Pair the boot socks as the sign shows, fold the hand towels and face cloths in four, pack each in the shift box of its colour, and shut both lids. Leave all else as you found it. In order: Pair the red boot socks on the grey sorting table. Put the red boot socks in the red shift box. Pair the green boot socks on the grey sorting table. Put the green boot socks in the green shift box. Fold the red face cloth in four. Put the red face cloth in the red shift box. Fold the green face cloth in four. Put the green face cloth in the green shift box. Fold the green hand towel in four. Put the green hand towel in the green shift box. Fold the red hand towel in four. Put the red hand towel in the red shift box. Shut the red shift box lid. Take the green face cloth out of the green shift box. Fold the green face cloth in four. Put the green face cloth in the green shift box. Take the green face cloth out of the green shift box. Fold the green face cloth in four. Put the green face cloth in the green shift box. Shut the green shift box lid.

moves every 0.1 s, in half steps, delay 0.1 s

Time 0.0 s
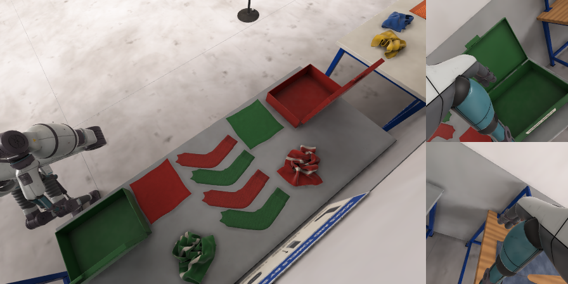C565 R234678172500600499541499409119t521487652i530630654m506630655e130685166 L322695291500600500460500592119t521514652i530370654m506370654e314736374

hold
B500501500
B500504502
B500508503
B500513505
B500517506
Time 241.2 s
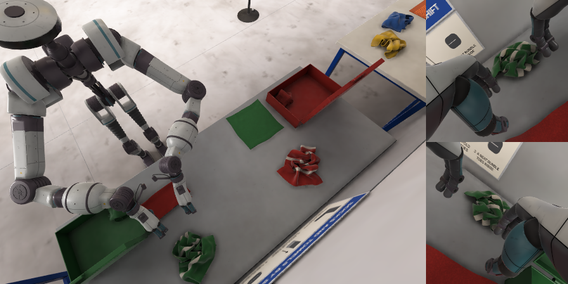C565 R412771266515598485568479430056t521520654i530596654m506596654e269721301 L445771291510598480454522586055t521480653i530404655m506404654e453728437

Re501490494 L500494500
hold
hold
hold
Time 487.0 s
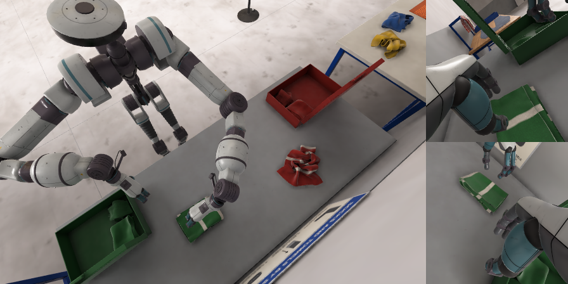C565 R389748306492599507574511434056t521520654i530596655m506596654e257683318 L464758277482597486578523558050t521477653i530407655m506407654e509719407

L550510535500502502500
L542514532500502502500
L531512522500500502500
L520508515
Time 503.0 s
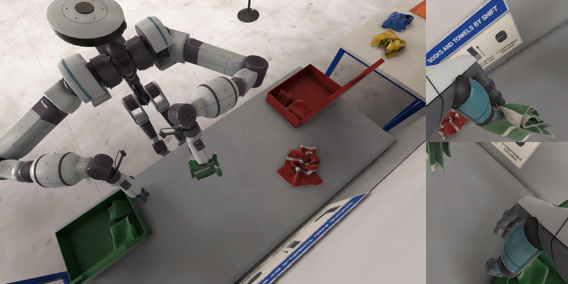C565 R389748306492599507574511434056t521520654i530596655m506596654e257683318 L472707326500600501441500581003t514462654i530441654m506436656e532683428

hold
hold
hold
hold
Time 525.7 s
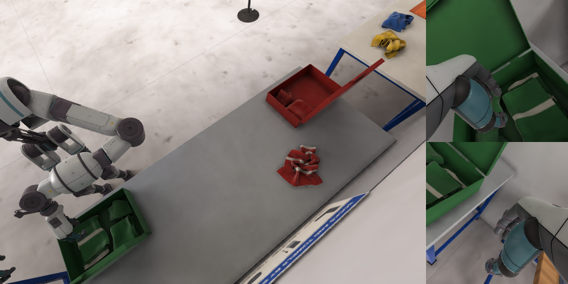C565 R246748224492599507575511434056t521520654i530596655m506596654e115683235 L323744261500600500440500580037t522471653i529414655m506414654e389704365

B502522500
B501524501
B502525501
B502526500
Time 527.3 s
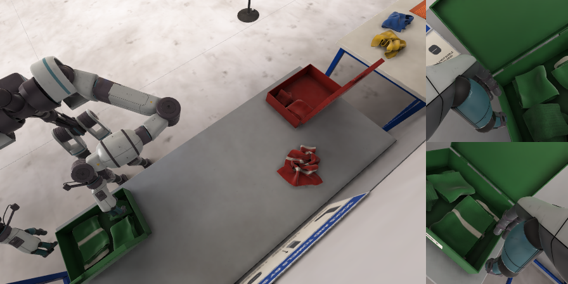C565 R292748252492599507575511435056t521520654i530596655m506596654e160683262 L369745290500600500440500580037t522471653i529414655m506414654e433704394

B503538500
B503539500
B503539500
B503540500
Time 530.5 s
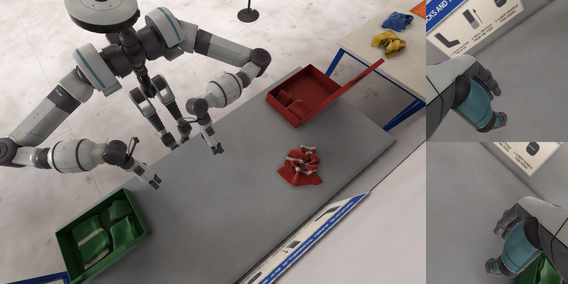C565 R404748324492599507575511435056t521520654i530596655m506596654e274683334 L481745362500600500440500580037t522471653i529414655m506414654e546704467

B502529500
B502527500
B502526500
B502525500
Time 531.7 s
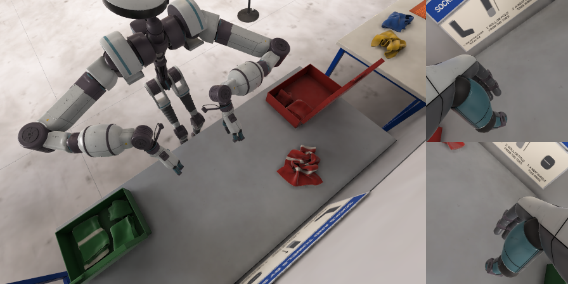C565 R429748340492599507575511435056t521520654i530596655m506596654e298683350 L506744378500600500440500580037t522471653i529414655m506414654e571704483

B501513500
B501511499
B501509500
B501508500
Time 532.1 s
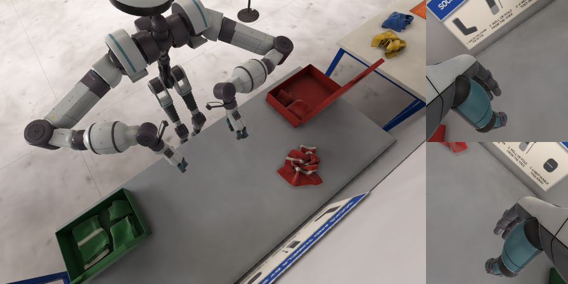C565 R434748343492599507575511435056t521520654i530596655m506596654e302683352 L511745381500600500440500580037t522471653i529414655m506414654e575704485

B501507500
B500505500
B500503500
hold
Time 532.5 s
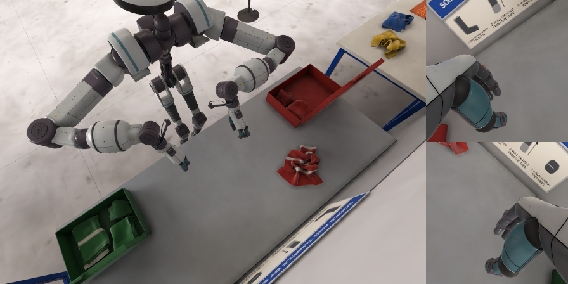C565 R436748344492599507575511435056t521520654i530596655m506596654e304683354 L513745382500600500440500580037t522471653i529414655m506414654e577704486

hold
hold
hold
hold
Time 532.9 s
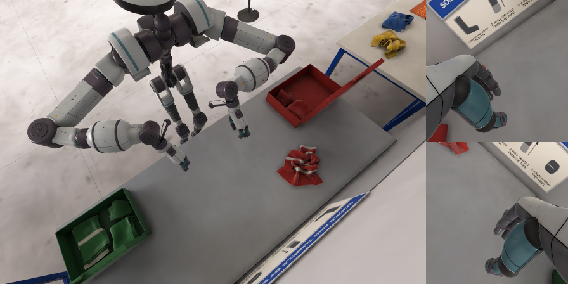C565 R436748344492599507575511435056t521520654i530596655m506596654e304683354 L513745382500600500440500580037t522471653i529414655m506414654e577704486

R504500501t500502500i500499500 L502500502t500501500i500499500m500499500
R520500499t500505500i500496500m500497500 L512498504t500504500i500496500m500495500
R541500497i500495500m500495500 L523498507500498500500
R563500496498498500500 L537496513m500497500
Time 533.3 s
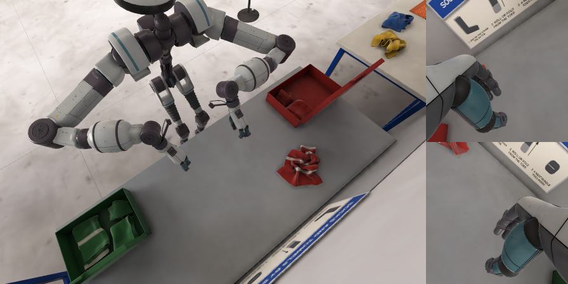C565 R440748344492599507575510435049t521523654i530593655m506594654e308686351 L515744383500600500439500579043t522473653i529411655m506410654e577704489

R579500496498496498500t500504499m500499500 L548496516500498500500
R585500497498496498500t501509498i500495499m500499499 L552496519500498500500
R585500497t500501500i501500500m500499500 L550496519500496500500e512480550
R585500495498498498500t500498500i500501500 L548494518
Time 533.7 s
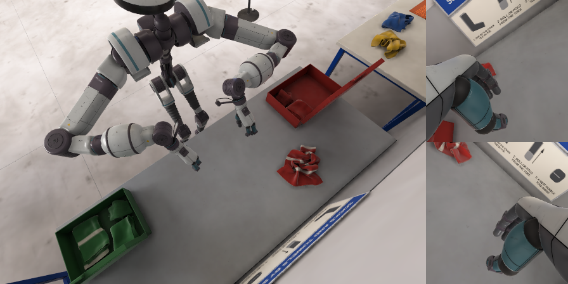C565 R455748343493600506577509437040t522529652i530589654m506591654e325695342 L524743386500600500438500579045t522474653i529410655m506409654e580701499

R585502495498498498500 L548492516500498500500
R585504497498496498500e585526471 L550496519500498500500
R585500495496496497500e584520473 L550494519500496500500
R585498495e584518477 L550494519
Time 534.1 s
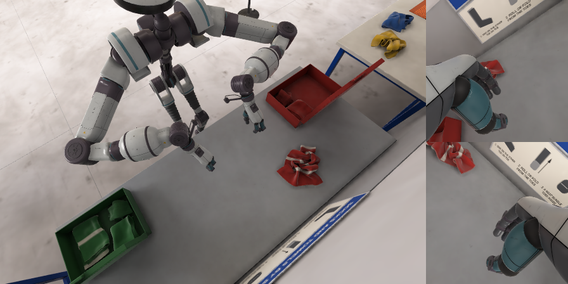C565 R474748342494600505578508438044t521526653i530591655m506591654e344701336 L535742390500600501437500577045t522474653i529410655m506409654e581697509

R585500497498498498500 L548494518
R585498495499498496500 L550494519498498500500
R583502495497498496500 L548496518500496500500
R585500495496498497500 L548494518500496500500
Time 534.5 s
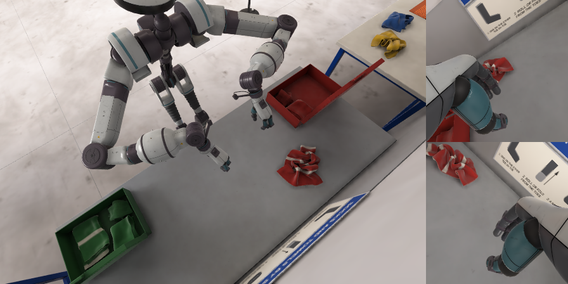C565 R495748341496600504579506439045t521525653i530591655m506591654e362705333 L547741395500600500435500576045t522474653i529410655m506409654e581695518

R585500495498496498500 L550492517e501478540
R585500495498496498500 L550494517500498500500
R583500495496498497500e577504498 L550494519500496500500
R585500497497498496500e577502500 L548496518
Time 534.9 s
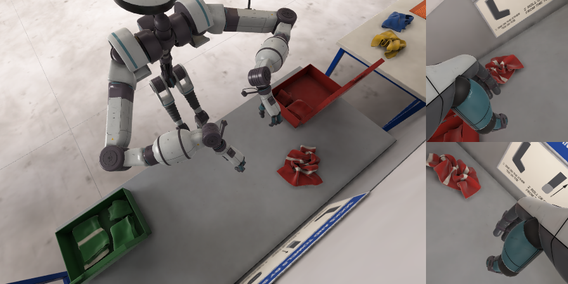C565 R511748341496600503581505441045t521525653i530591655m506591654e380707332 L556740398500600501433500575045t522474653i529410655m506409654e581691526

R585500497e576502504 L548494518498498500500
R583502495498498498500 L550494519
R583500495498496498500 L550494519500498500500
R585502495497496496500 L548496518500496500500
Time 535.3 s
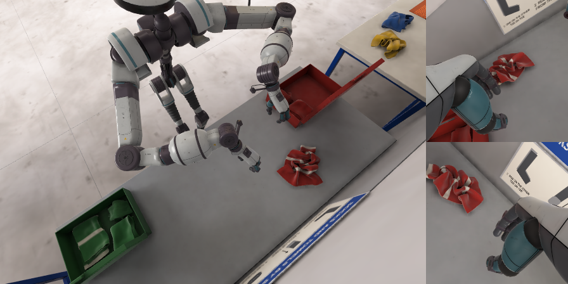C565 R529748340497600502582503442045t521525653i530591655m506591654e397708333 L567738402500600500432500574045t522474653i529410655m506409654e580688534

R583500495 L548496516
R575500496 L544494516500498500500
R565500496498498498500e555492511 L536494515500498500500
R549500496 L529496512
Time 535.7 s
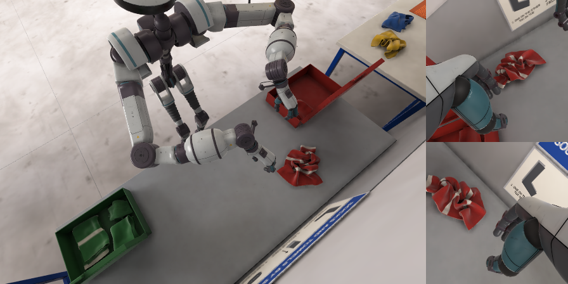C565 R547748339499600501583502444045t521525653i530591655m506591654e412707336 L576737405500600500431500572045t522474653i529410655m506409654e579686539

R533500496 L519498507
R514502498498500498500
L502500500
hold
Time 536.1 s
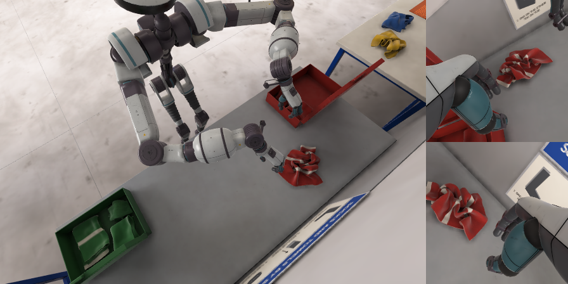C565 R553748339499600500583501444045t521525653i530591655m506591654e416707337 L580737407500600500430500572045t522474653i529410655m506409654e579685541

R500500500
R502500500
R510508499500502500500
R520518499500504498500
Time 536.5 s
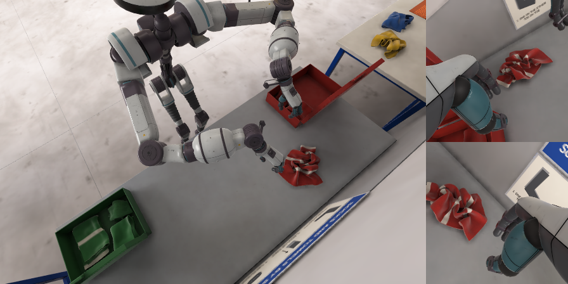C565 R553748338500600500583500444045t521525653i530591655m506591654e417707338 L580737407500600500430500572045t522474653i529410655m506409654e579685541

R532528500500506498500
R538534499498510500500
R541536497498512500500
R541538497498510498500
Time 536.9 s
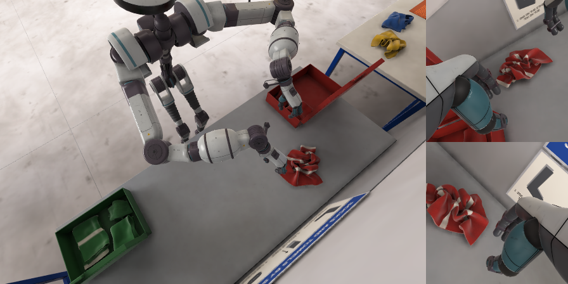C565 R561756338500600500579500439045t521525653i530591655m506591654e424710342 L580737407500600500430500572045t522474653i529410655m506409654e579685541

R541538497498510498500
R539540497498510498500e539510523
R539540497498510498500
R539540497498510498500
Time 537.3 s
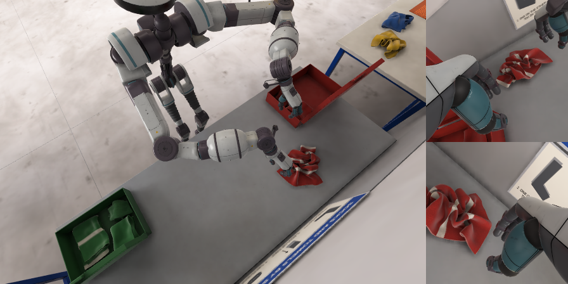C565 R569763338501600500575499434045t521525653i530591655m506591654e433713347 L580737407500600500430500572045t522474653i529410655m506409654e579685541

R539540497498510500500
R539538495498510498500
R539538497498510498500
R533542496498510498500
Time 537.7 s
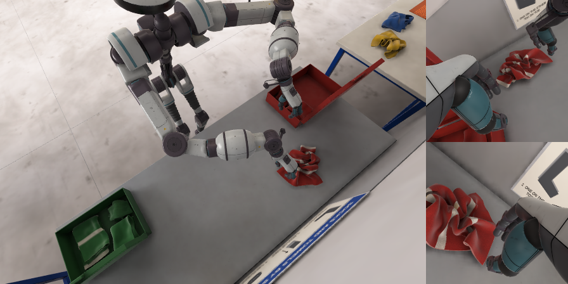C565 R577771337502600499570498428045t521525653i530591655m506591654e442716354 L580737407500600500430500572045t522474653i529410655m506409654e579685541

R523542497496508497500
R508542497e512510514
R502532498e505506507
R499520496500500500500e501506504
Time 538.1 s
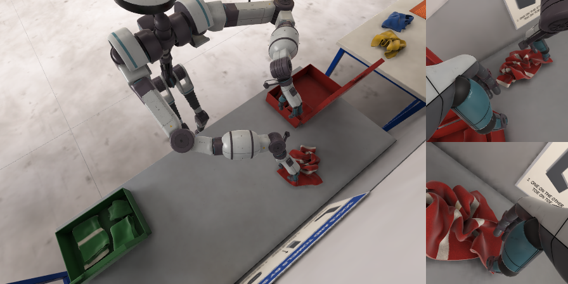C565 R581780336502600498567497425045t521525653i530591655m506591654e446718358 L580737407500600500430500572045t522474653i529410655m506409654e579685541

R498512500
hold
hold
hold
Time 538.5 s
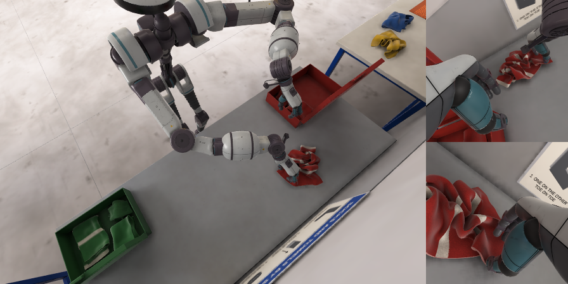C565 R581782336502600498567497426045t521525653i530591655m506591654e446718358 L580737407500600500430500572045t522474653i529410655m506409654e579685541

R500502500
R500504500
R500504500
R500504500
R500504500
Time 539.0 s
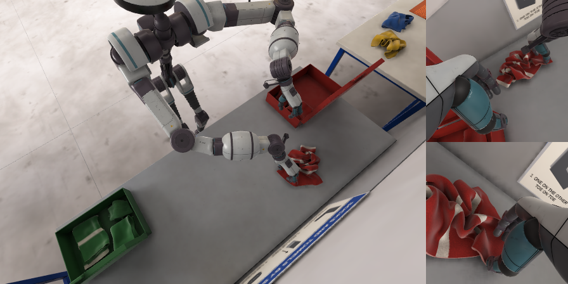C565 R581782336502600498567497426045t521525653i530591655m506591654e446719359 L580737407500600500430500572045t522474653i529410655m506409654e579685541

R500506500
R500506500
R500506500
R500506500
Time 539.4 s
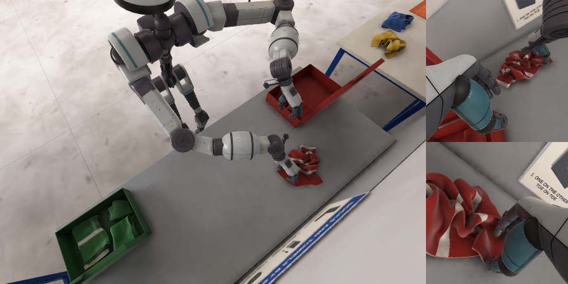C565 R581784336502600498567497426045t521525653i530591655m506591654e446719359 L580737407500600500430500572045t522474653i529410655m506409654e579685541

R500506500
R500504500
R500506500
hold
hold
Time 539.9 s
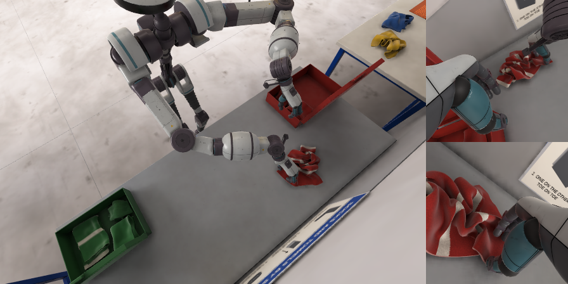C565 R581784336502600498567497425045t521525653i530591655m506591654e446720359 L580737407500600500430500572045t522474653i529410655m506409654e579685541

Rt500500501
hold
R498504498m500500501
R494506497
R487506494i501499500
R479506491t499499500
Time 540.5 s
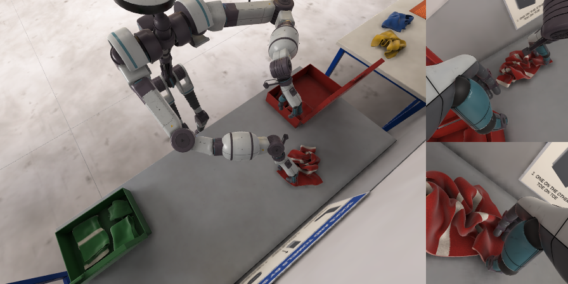C565 R581784336502600499567497426044t522526654i530591655m506591655e445720359 L580737407500600500430500572045t522474653i529410655m506409654e579685541

R471506488t498498500
R467506488m500501500
R464506485
R462506485t498498500i499500500
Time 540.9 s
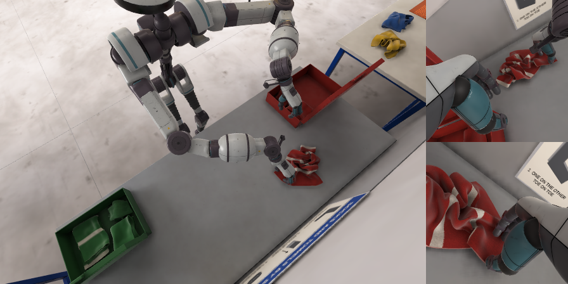C565 R575784334502600498567497425044t522526654i531590655m506591655e439721355 L580737407500600500430500572045t522474653i529410655m506409654e579685541

R460506485m500500499
R460506485t498497499
R462506485
R465506487t498498500
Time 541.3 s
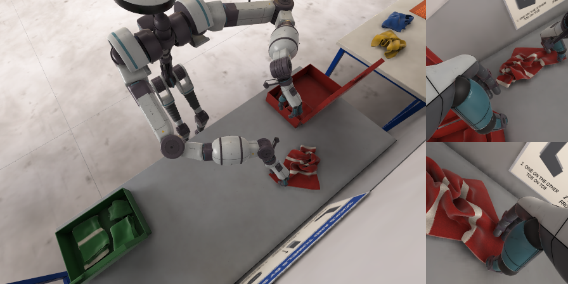C565 R567784331502600498567497425045t522525653i530590655m506591654e431723351 L580737407500600500430500572045t522474653i529410655m506409654e579685541

R471506488
R475506491t499501500i500498500
R481506491t500505499i500496499m500499500
R489506494t500508499i500494499m500498500
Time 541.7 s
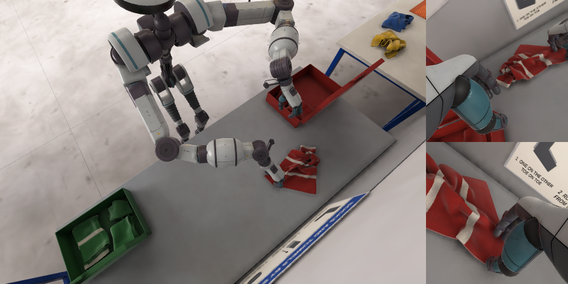C565 R562784329503600498567497425044t522526653i530590655m506591654e426724349 L580737407500600500430500572045t522474653i529410655m506409654e579685541

R494506497i500496499
Rt500504500i500498500
Rt500501500m500499500
Rt500499500m500499500
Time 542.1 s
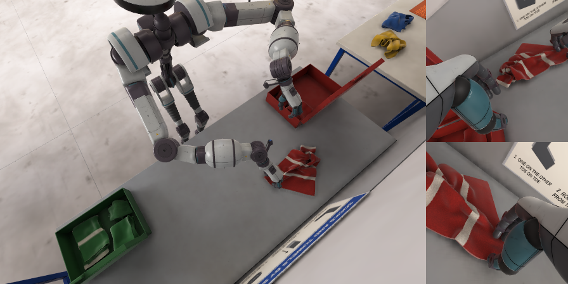C565 R561785329502600499567497426036t522531652i530585654m506589654e425724349 L580737407500600500430500572045t522474653i529410655m506409654e579685541

Rt500501500i500498500m500498500
R500506498t501511498i500492499m500495499
R501508496t502522495i500486497m500491498
R501508496t502527492i500483495m500490497
R503506496t502521493i500485495m500491498
Rt501514496i500489497m500493499
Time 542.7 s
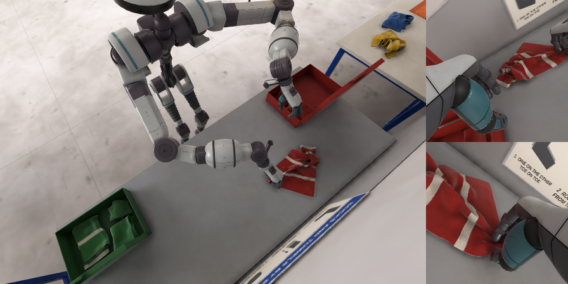C565 R561785328502600498567497425006t523550648i530573651m506580652e425724349 L580737407500600500430500572045t522474653i529410655m506409654e579685541

R503506496t501512496i500489497m500494499
Rt501514496i499488497m500495500
R503508496t501515494i499487496m500495500
R505508495t501516494i499486496m500495500
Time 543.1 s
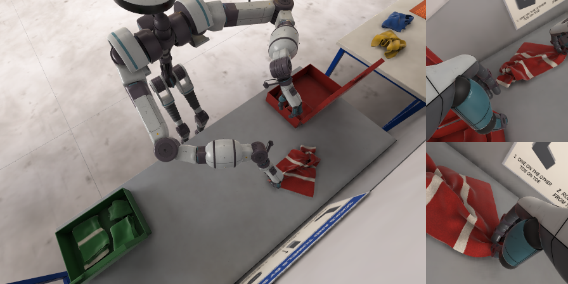C565 R561785328502600498567497425001t523551649i530572652m506573651e426724349 L580737407500600500430500572045t522474653i529410655m506409654e579685541

Rt501517493i500485495m500495499
R503510494t502518493i500484495m500495499
R503510494t502519493
R504508497t502520492i499484494m500495499
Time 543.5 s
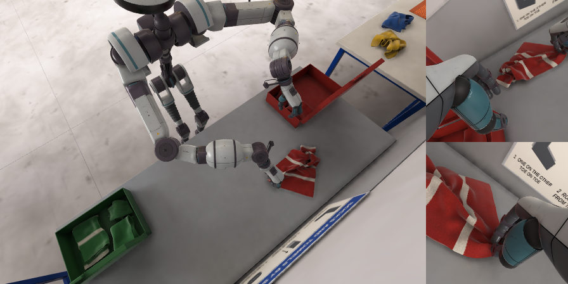C565 R562785327502600499567497425000t523551650i530570653m506570652e427724349 L580737407500600500430500572045t522474653i529410655m506409654e579685541

R504508497t502521492i499484494
R503508494i499483493m501495498
R503508494t502522491m501495498 L502500498
Ri500482493m501494498
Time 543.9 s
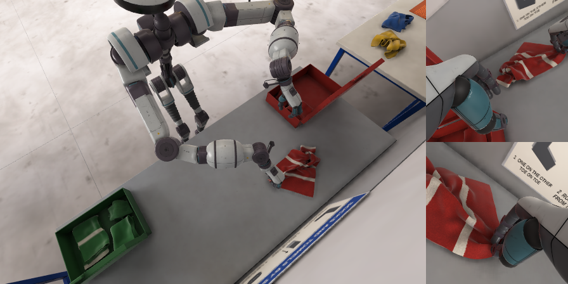C565 R563785326502600499567497426000t522551650i529570653m506569652e427723350 L580737407500600500430500572045t522474653i529410655m506409654e579685541

hold
Rt503522491
Rt503523491i500482493
Rm500494497
R500508498t502524490i499481492
Rm500493497
hold
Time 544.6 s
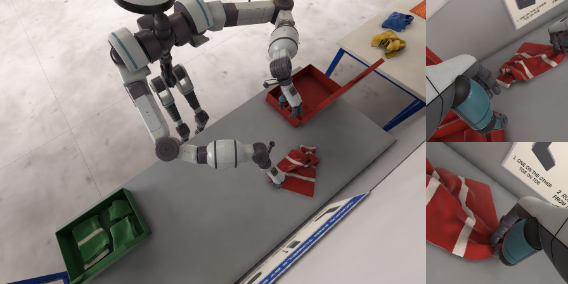C565 R563784326502600499567497425000t523551651i530569654m506568653e427723350 L580737407500600500430500572045t522474653i529410655m506409654e579685541

hold
hold
R495504495t503524490
R491498493500502502500
R487492490i500480492m501493497
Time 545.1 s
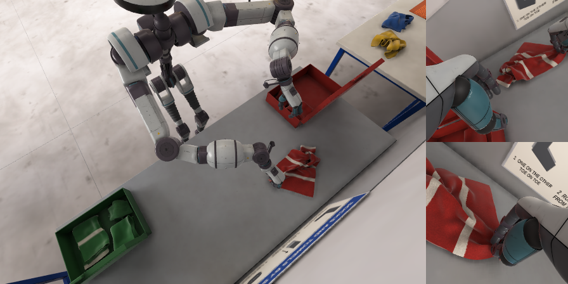C565 R562784326502600498567497425000t522552651i529569654m506568653e427723349 L580737407500600500430500572045t522474653i529410655m506409654e579685541

R487484492500502502500
R485478494502502502500t503524489
R485476494502502502500m500492497
R487480492t503525489i499481492
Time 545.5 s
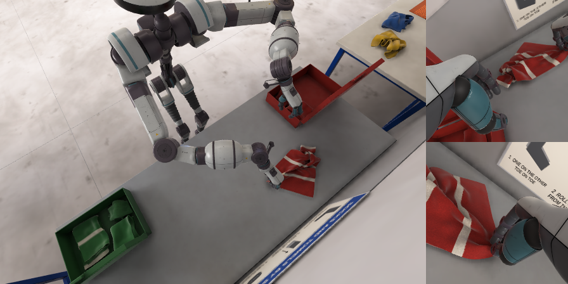C565 R559780325501600499565499424000t522551651i530568654m506568653e424722347 L580737407500600500430500572045t522474653i529410655m506409654e579685541

R489484494502502502500
R492488497
R494492497m501492496
hold
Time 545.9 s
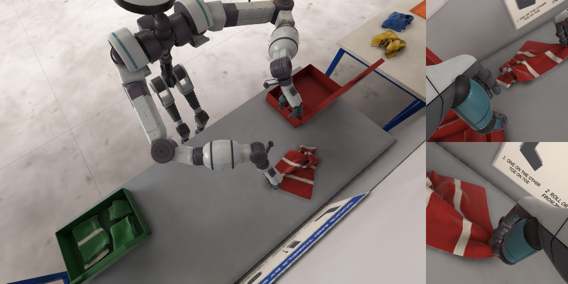C565 R557777323500600500565500424000t522553651i532564653m505568653e423721346 L580737407500600500430500572045t522474653i529410655m506409654e579685541

hold
hold
hold
R486498496
R471496492
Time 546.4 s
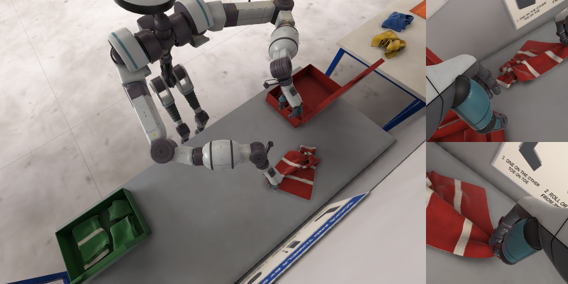C565 R556777323500600500565500424000t522553651i532564653m506568653e422721346 L580737407500600500430500572045t522474653i529410655m506409654e579685541

R455494486500502500500e458496480
R448492485
R444490483
R444492483502502500500
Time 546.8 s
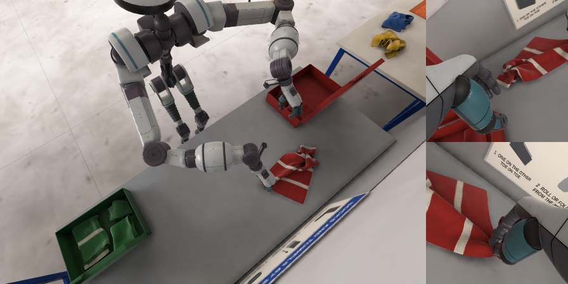C565 R545775320500600499564499423000t522553651i532564653m506568653e411720342 L580737407500600500430500572045t522474653i529410655m506409654e579685541

R444492483
R444492483e446492485
R444494481500502502500e448490485
R442496478e447494489
